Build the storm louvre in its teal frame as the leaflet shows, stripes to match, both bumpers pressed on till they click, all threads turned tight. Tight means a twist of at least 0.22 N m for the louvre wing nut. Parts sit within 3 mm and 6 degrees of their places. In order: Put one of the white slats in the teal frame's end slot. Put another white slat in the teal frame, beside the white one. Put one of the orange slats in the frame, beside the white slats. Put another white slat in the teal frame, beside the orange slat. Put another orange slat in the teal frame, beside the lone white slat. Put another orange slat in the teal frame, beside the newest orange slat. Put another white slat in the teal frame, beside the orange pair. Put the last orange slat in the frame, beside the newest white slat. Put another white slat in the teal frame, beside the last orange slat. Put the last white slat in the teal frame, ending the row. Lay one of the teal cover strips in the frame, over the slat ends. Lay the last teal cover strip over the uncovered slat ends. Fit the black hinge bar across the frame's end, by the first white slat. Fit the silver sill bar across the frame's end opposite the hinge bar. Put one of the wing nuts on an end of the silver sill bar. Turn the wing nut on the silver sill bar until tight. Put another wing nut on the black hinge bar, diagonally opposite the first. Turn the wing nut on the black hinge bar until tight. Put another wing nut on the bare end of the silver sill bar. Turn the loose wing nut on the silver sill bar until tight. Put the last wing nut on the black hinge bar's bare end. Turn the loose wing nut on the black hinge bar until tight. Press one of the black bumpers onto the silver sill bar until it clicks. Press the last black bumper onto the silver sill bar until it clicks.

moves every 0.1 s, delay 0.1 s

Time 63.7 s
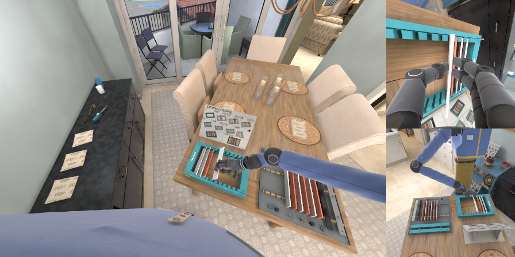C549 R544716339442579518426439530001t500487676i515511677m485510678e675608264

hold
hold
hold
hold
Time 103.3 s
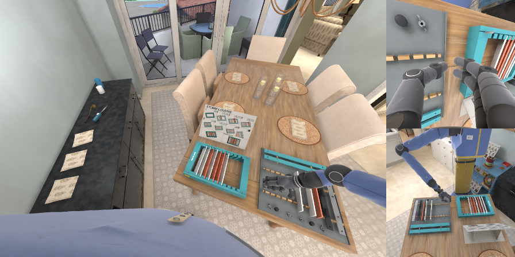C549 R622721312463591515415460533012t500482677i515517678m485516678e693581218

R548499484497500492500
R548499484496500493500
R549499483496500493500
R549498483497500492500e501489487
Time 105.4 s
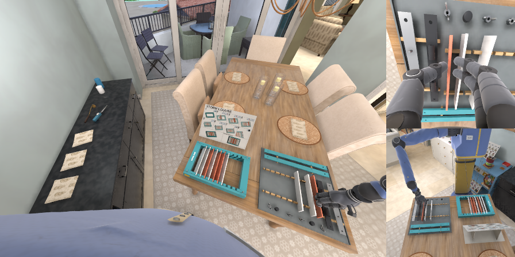C549 R695725289496600501407495537012t500482677i515517678m485516678e694572203

R498511500500500498500
R498512500
R499511500t500505500i500495500m500497501
R499509499t500506500i500494500m500496501e500500507
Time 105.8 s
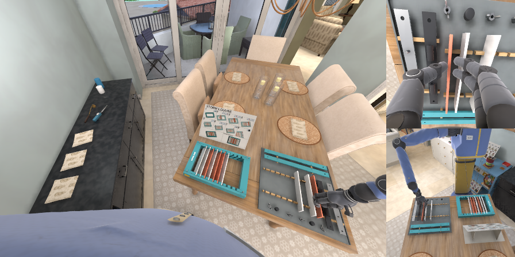C549 R695729289497600501407497537012t500482677i515517678m485516678e694573204

R499505499t500506499i500494499m500495500e500500505
R499502500t500501500i500499500m500495500
Rt500505498i500496498m500497498
Rt500513494i500490496m500491496
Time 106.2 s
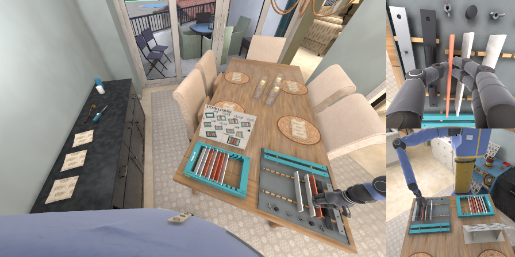C549 R695732289497600501407497537004t500486677i515512679m485512679e694574206

Rt500521490i500484493m500486493
Rt500522489i500482492m500484493
hold
R498500500
hold
R498498500
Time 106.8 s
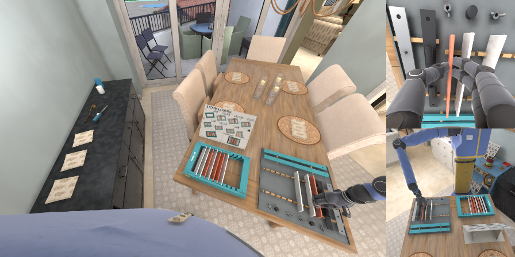C549 R695732289497600501407497537001t500488676i515511678m485511678e694574206

R498491500
R499482499
R499471499500501499500
R497463500
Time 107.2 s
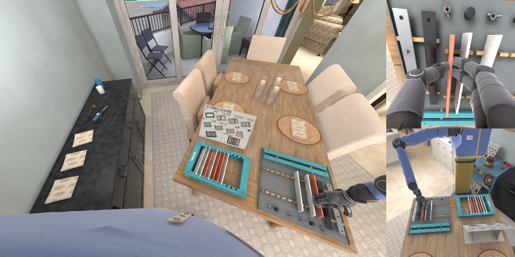C549 R695729289497600501407497537001t500488676i515511678m485511678e694573204

R485462504500500502500
R472469507500500504500
R461481512501500506500
R453494515502500507500e501498509
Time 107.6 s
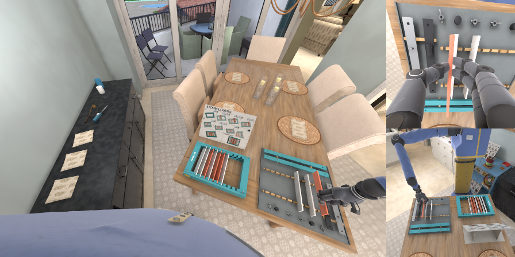C549 R689714291495600502407495538001t500488676i515511678m485512678e694568199

R450500516502499508500e501500512
R449500516503499508500
R450500514503500508500
R449499515503500508500
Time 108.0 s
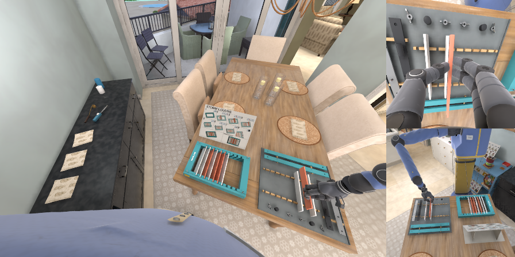C549 R669712297485599505408484537001t500488676i515511678m485512678e694569203

R448499515502500508500
R450500515503500508500
R449500516503500508500e500505513
R450500514503500508500
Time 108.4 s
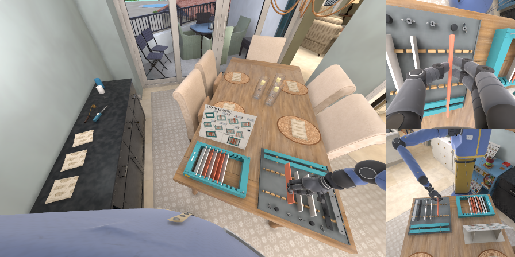C549 R647712305474596508411473536001t500488676i515511678m485512678e694573208

R450499515503500508500
R449500514503499508500
R450500515503499508500
R449500515503500508500e497510518
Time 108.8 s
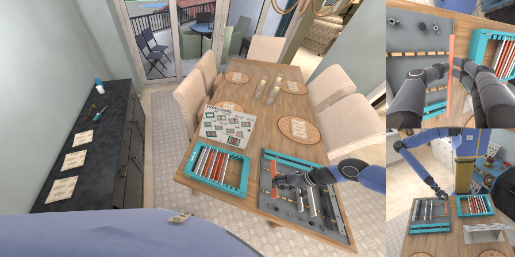C549 R626711311464593512414462534001t500488676i515511678m485511678e694576216

R449500515503500508500e497510518
R450500515503500508500e496512518
R449501515503500508500e495515518
R449500515503500508500e495515517
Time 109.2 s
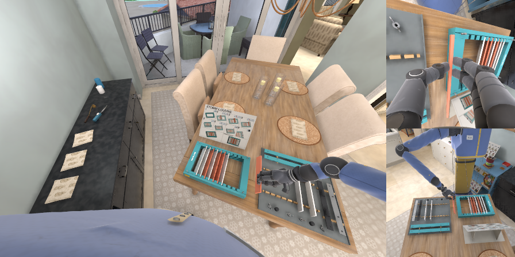C549 R604711318454587515419452533001t500488676i515511678m485511678e692582225

R449501515503500508500e494517518
R451503514503500507500e493517519
R457508513503500506500
R464514511502500504500
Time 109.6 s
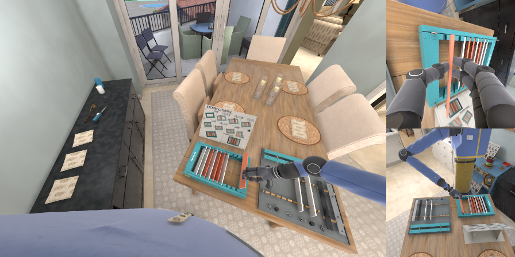C549 R583712325445581518424442531001t500488676i515511678m485511678e689590235

R475516508
R483514504
R493508502
R497503499
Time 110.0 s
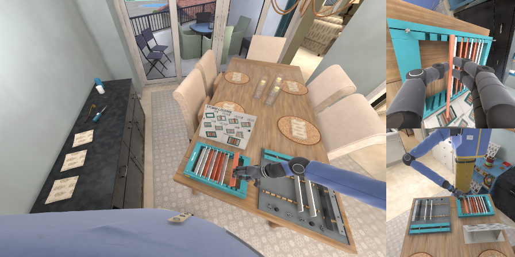C549 R572718328442579519427439530001t500488676i515511678m485511678e686598242

hold
hold
R499501500
hold
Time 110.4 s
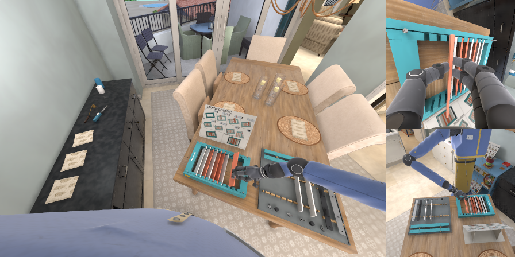C549 R571718329442579519427439530001t500488676i515511678m485511678e685598242

hold
hold
R499503499501501502500
R499506499502501504500
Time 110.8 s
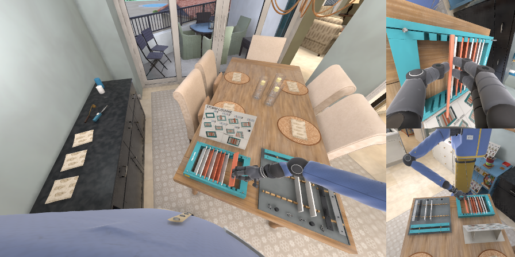C549 R571719329442579519427439530001t500488676i515511678m485511678e685598242

R498508500
R497507501500501501500
R496507502
R496508502500500500500
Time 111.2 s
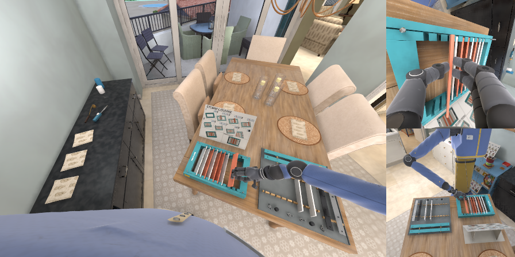C549 R570722329439577520430436530001t500488676i515511678m485511678e685601241

R496508502
R495509502502500499500e499501504
R493511501503501499500
R491513501503502498500
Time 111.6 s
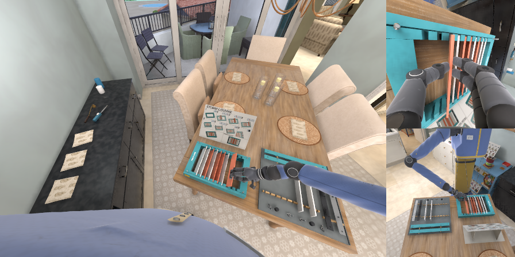C549 R569725330439577521429436529001t500488676i515511678m485511678e684602243

R490513502
R490512502
R493509501
hold
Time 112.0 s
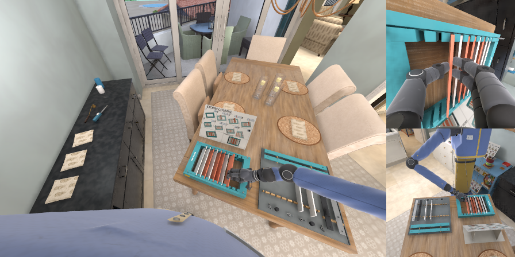C549 R565730331441577524429436529001t500488676i515511678m485511678e682607245

hold
Rt500516493i500487495m500488495
Rt500505498i500495499m500496499
Rt500499500i500501500m500501500
Rt500498500i500502500m500502500
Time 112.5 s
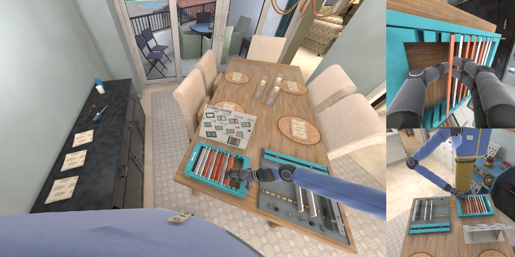C549 R565731331441577524428437529002t500487676i515512678m485512678e681607245

Rt500497499i500503499m500503499
Rt500496499i500503499m500503499
Rm500502500
hold
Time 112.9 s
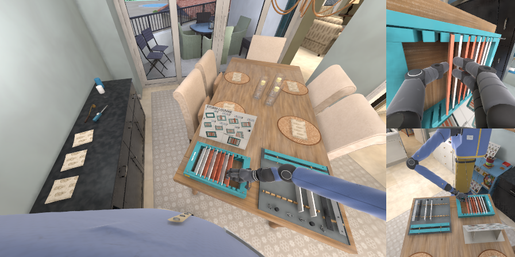C549 R565730331441577524428437529007t500485676i515515678m485515677e681607246

Rt500497500
Rt500496500
R502500498
R504492497498500497500
R504485495497499493500
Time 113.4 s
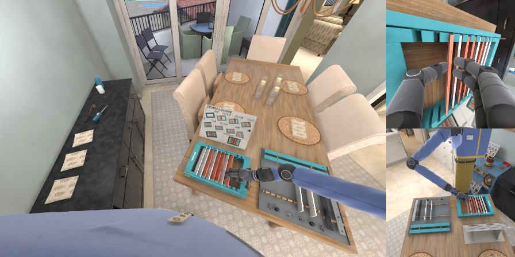C549 R565730331442578523428437529011t500483676i515516678m485516678e681607246

R496484497498499495500t500499500
R488488499t500501500
R486500501m500501500
R488509502
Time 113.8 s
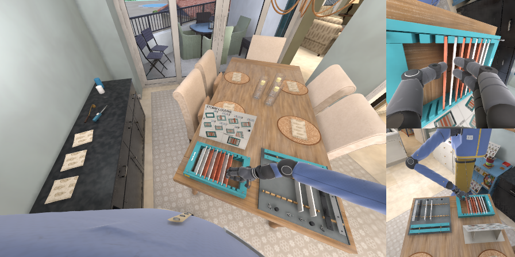C549 R563724330446582521424442530013t500481676i515516678m485516678e682604248

R493510501i500501500
hold
R504494498t500498501
R511486495500500499500e509483491
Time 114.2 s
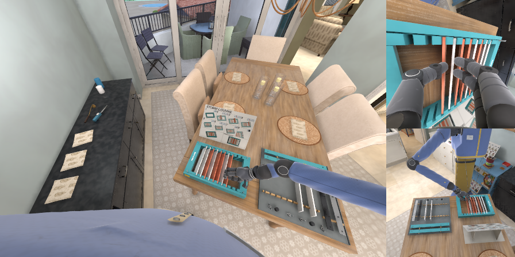C549 R561727330446582521424442530012t500483676i515517678m485517678e680606250

R521479492t500499501e514475484
R528478489499500498500
R538483487498500496500
R543490485497500494500
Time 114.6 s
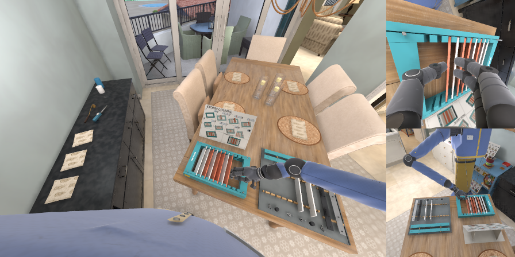C549 R572718327448583520423445531014t500481677i515517678m485517678e685598244

R546496486497500493500
R547500486497500493500e510478479
R547502486497500492500e509478481
R546502485497500492500
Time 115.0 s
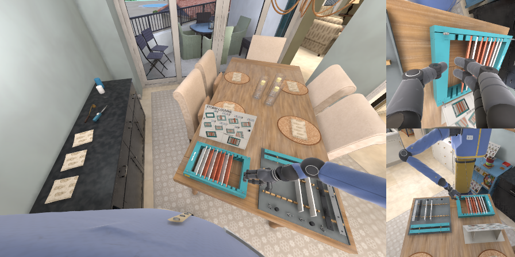C549 R592717321457588517418453533014t500481677i515517678m485517678e689589234

R546501485497500492500
R547502485497500492500
R548502485496500492500
R547501486496500492500e504486485
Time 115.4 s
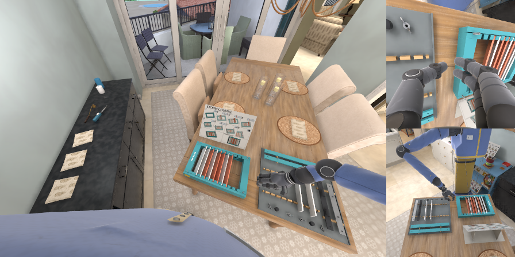C549 R613718314467593514414464535014t500481677i515517678m485517678e692583225

R547501486497500492500e504484485
R547502486497499492500e503487486
R546502485497499492500e503488485
R546501485497500492500
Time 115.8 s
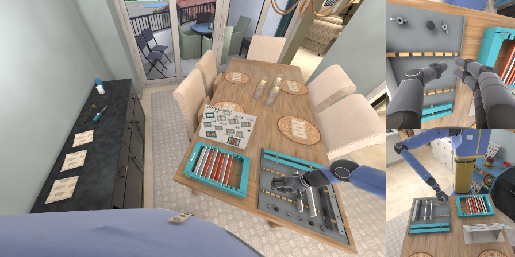C549 R634718308476597509410475536014t500481677i515517678m485517678e693578219

R547501485497500492500
R546501486497500492500
R546502486497500492500
R545502486497501492500
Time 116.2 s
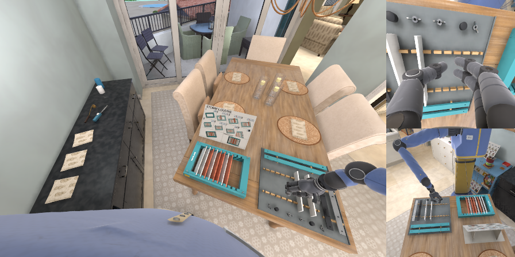C549 R654719302487599505408486536014t500481677i515517678m485517678e694574212

R538507488497500493500e501494496
R529513491498500495500
R516517495499500496500
R506516497
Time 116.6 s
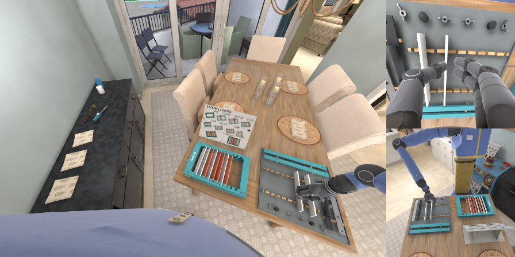C549 R670722297494600502407494537014t500481677i515517678m485517678e694573210

R500510499
R499504499
hold
hold
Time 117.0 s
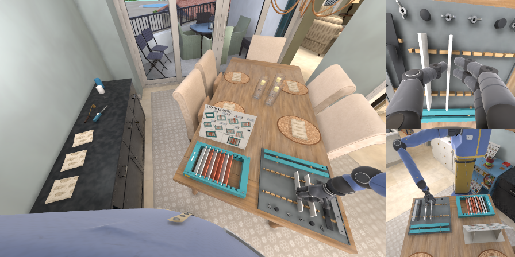C549 R671726297496600502407496537014t500481677i515517678m485517678e694574211

hold
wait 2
R499505500
R500511500499500501500
R499513500
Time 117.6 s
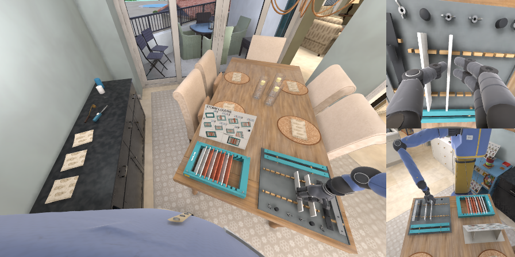C549 R671728297496600502407496537014t500481677i515517678m485517678e694575212

R499512500500500500500t500505500i500497500m500496500
R499509499i500496500m500495500
R499506499t500506500i500496500
Rt500505500i500496500m500495500
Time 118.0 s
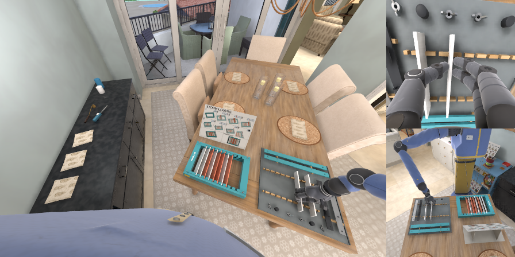C549 R671732297495600501407495537006t500485677i515514678m485514678e693577214

Rt500500499i500496500m500499500
Rt500505498i500498499m500497499
Rt500513494i500492497m500491496
Rt500521490i500487494m500485493
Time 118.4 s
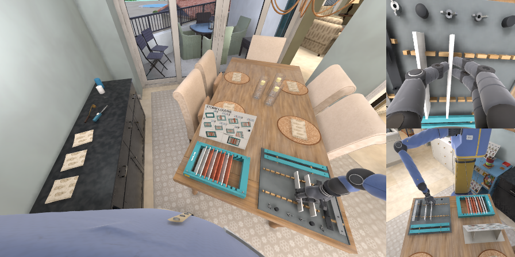C549 R671733297495600501407495537004t500487677i515513678m485513678e693578214

Rt500522489i500485493m500483492
Ri500484493
hold
R498498499
R498491499
R499481500
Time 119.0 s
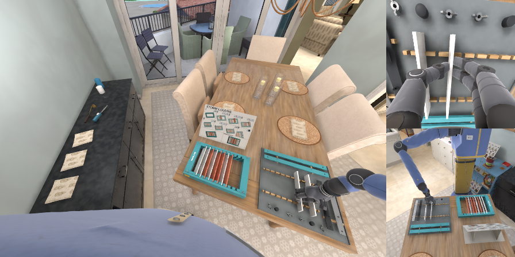C549 R671732297495600501407495537001t500488676i515512677m485512678e693577214

R499470500
R496463500
R485463503501500502500e502484488
R472470507502500505500
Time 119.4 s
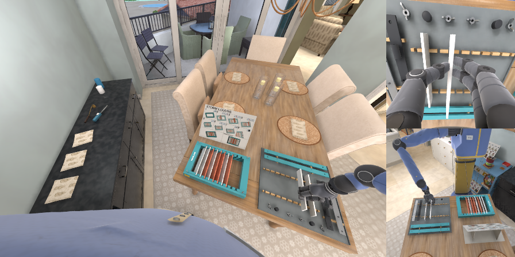C549 R671721297495600502407495537001t500489676i515512677m485512678e694573209

R460482512502500508500
R452494514502500510500
R448499516503499510500
R449500515504500510500e499506510
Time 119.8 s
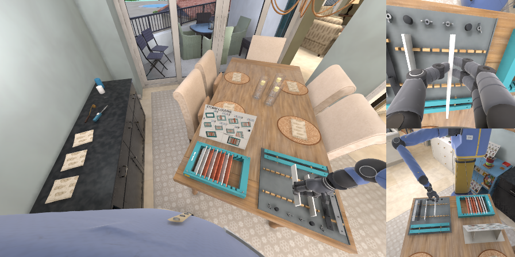C549 R655712302486599505408485537001t500489676i515512677m485512678e694571210

R449500515504500510500e499505512
R449499515504500511500
R449500514504500511500
R449500514503500510500
